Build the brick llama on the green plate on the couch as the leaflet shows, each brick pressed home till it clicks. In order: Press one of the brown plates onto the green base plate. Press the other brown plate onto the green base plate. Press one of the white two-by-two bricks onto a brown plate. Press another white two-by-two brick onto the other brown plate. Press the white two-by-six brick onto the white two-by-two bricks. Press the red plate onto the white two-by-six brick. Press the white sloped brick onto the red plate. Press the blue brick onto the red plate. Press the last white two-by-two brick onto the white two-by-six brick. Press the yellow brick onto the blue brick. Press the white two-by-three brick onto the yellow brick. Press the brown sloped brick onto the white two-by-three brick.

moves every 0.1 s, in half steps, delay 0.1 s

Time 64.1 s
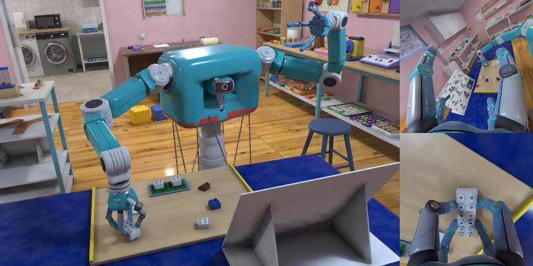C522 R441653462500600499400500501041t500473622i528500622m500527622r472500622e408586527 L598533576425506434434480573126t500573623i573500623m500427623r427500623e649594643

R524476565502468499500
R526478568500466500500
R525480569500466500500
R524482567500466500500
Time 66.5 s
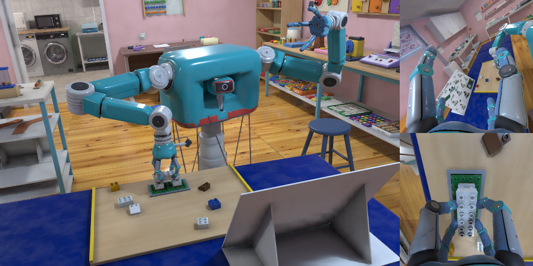C522 R465646521500600500450500413041t500473622i528500622m500527622r472500622e396575537 L598533576425506434434480573126t500573623i573500623m500427623r427500623e649594643

Ri478499490r521499491
Ri478499490r522499491
Ri478499490r522499491
R503498501i478499490m501479491r522499491
R504500502502500499500i478499490m501479491r521499490
R504504502i478498490m501479491r522498490
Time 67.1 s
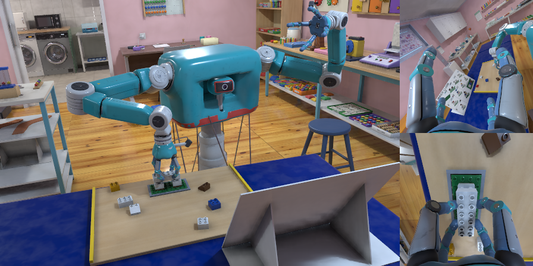C522 R465646521500600500450501413041t500473622i528500622m500527622r472500622e396576537 L598533576425506434434480573126t500573623i573500623m500427623r427500623e649594643

R501506502i478498490m501479491r521498491
R498508501i478498490m501479491r521498491
R498510501i478498490m501479491r521498491
R498512501i478498490m501479491r521498491
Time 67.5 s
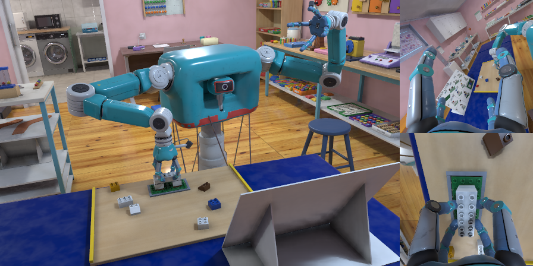C522 R466648522501600501450501413041t500473622i528500622m500527622r472500622e396577537 L598533577425506434434480573126t500573623i573500623m500427623r427500623e649594643

R498516501i478498490r521498491
R498520501i478498491m501479492r521498491
R497524499
R497522499
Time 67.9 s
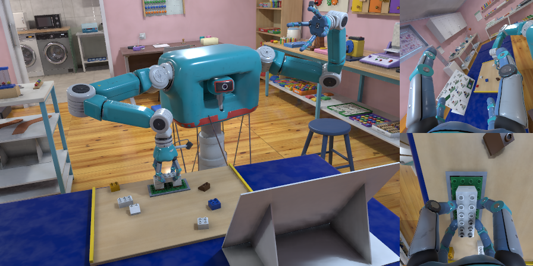C522 R466649522501600500451501413041t500473622i528500622m500527622r472500621e397578537 L598533577425506434434480573126t500573623i573500623m500427623r427500623e649594643

hold
hold
R497508499t500511496i483500494m500484494r516500495
R498498501t500504499i494500499m500494499r506500499
R498496501t500499500i501500500m500501500r499500500
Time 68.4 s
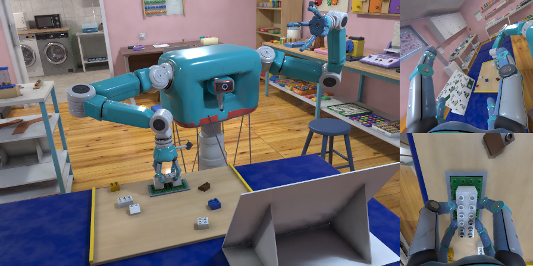C522 R466649522501600501451501413042t500472622i528500622m500527622r472500622e396578537 L598534577425506434434480573126t500573623i573500623m500427623r427500623e649594643

R498494501t500498500i502500500m500502500r498500500
R498490501t500497500i503500500m500503500r497500500
R498482501t500496500i503500500m500503500r496500500
R500466500t500492500i508500500m500508500r492500500
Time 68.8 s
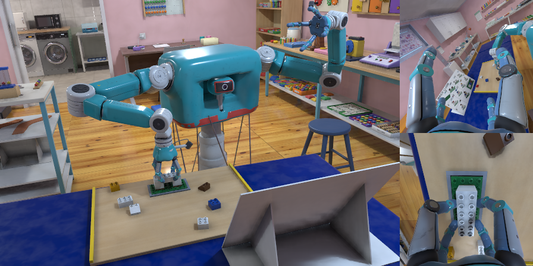C522 R465647522500600501450501413048t500469622i531500623m500531622r469500622e396576537 L598533576425506434434480573126t500573623i573500623m500427623r427500623e649594643

R500456500m500508500r492500500
R500460500t500495501r495500501
R498468501
R499478503m500501501
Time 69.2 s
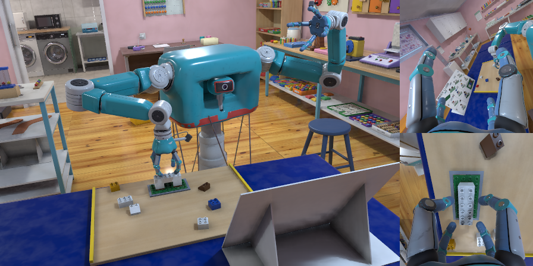C522 R465640522501600501450501413063t500462623i538500623m500538623r461500623e396571538 L598533576425506434434480573126t500573623i573500623m500427623r427500623e649594643

R498484501
R500490500i500500501
hold
hold
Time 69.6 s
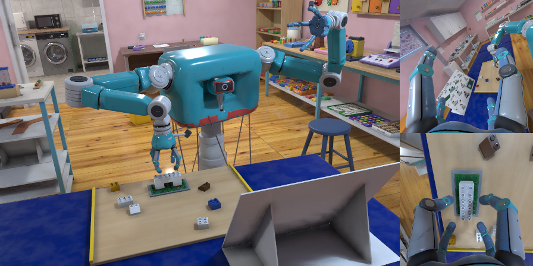C522 R465637522500600501450501413064t500461623i539500623m500539623r461500623e396570538 L598533576425506434434480573126t500573623i573500623m500427623r427500623e649594643

hold
Rt500498500i503500500m500502500r497500501
Rt500490502i518500501m500510502r487500501
Rt500480502i539500497m500522502r462500497
Rt500471500i550500487m500529500r457500493
Ri537500487m500525498r457500485
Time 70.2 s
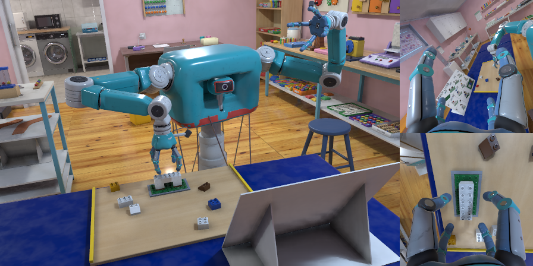C522 R466637522501600501450501413102t500443626i572500623m500557626r431500623e396570538 L598533576425506434434480573126t500573623i573500623m500427623r427500623e649594643

Ri523500487r478500489
Rt500493498r489500492
Ri506500495r493500494
Rt500498499
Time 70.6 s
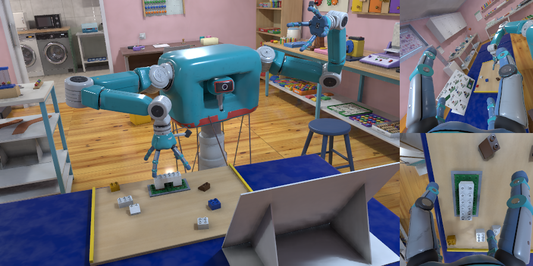C522 R466637522501600501450501413126t500429624i594500611m500572624r409500612e396570538 L598533576425506434434480573126t500573623i573500623m500427623r427500623e649594643

R502494499t500510500m500492499
R508490493t500513500m500488499
R519490484t500512500
R530494473500498500500t500508499m500489499
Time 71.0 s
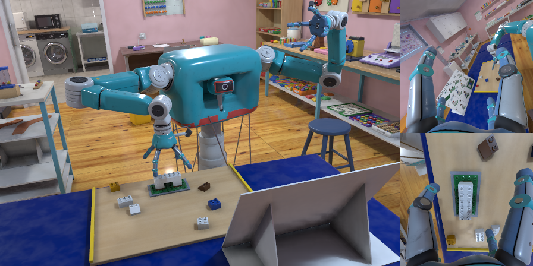C522 R467636520501600501450501413111t500438623i596500609m500563623r404500608e397572536 L598533576425506434434480573126t500573623i573500623m500427623r427500623e649594643

R545500462500496500500t500506500m500488500
R555504451500494500500t500505500m500487500
R564506443499492498500t500505500m500487500
R568510439499492498500t500506500m500487497
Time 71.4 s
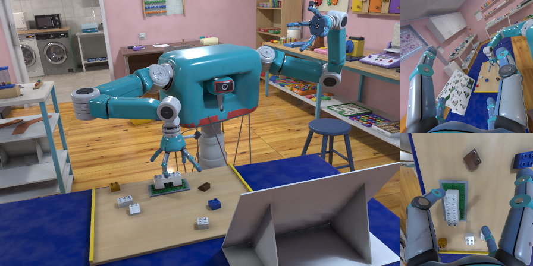C522 R477637511501600501453501412091t500446623i596500608m500550623r404500608e408583527 L598533576425506434434480572126t500573623i573500623m500427623r427500623e649594643

R572512436498492501500t500507500m500488493
R573514435498492501500t500508500m500487489
R573516438497492499500t500508499m500495495
R571516439499492498500t500508497m500496495
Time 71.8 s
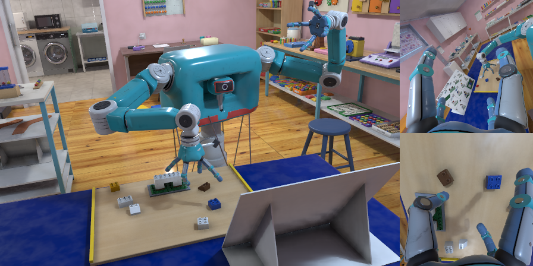C522 R493640497500600501459501409066t500454623i596500608m500534615r404500608e426591519 L598534576425506434434480572126t500573623i573500623m500427623r427500623e649594643

R572516436499492498500t500510493m500497497
R572518436497494499500t500511490
R574518437497494499500t500509495m500497499
R573520438497492499500t500506500i498500502m500491497r503500503
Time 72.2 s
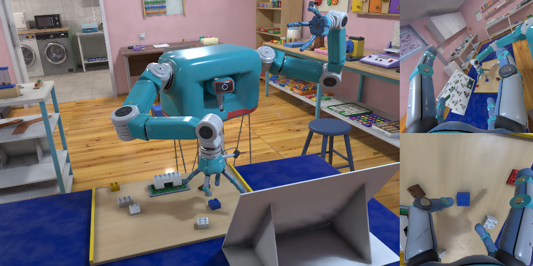C522 R509645483500600501464501407050t500467615i596500608m500530611r404500608e447593514 L598533576425506434434480572126t500573623i573500623m500427623r427500623e649594643

R566520442499492498500t500498501i501500500m500500499r499500500
R557518447499494498500t500500496m500502500
R548516455497496499500t500501496m500502501r499500499
R540514465497496499500t500501497m500502501
